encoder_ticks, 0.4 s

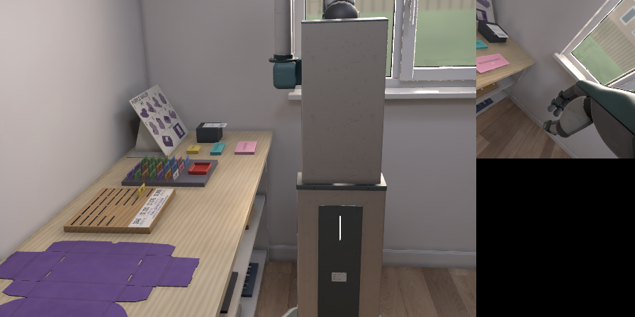R joints -3 39 141 -38 0, 459 40 284, 3 1 -100, 100 5 3, 18, tips 15 30 125, 24 62 126, 7 63 126. Torso joints 901. Base. Camera -1617 87 698, 94 14 -31, 14 -99 -4
2009,2494,3649,1610,2053,18,15,30,125,24,62,126,7,63,126,901,0,0,2048

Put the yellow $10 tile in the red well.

1856,2419,3651,1671,2057,14,15,32,125,24,62,125,7,61,126,901,0,0,2048
